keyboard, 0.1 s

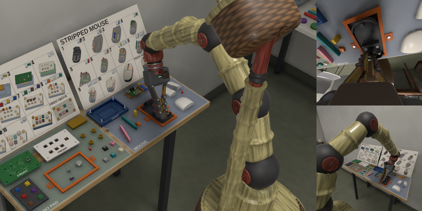R 89 1288 1386, 19 87 -45, 87 6 48, 9. Base. Camera 1327, 4 67 74, 100 -6 0

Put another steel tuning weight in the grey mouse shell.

> f1 x2
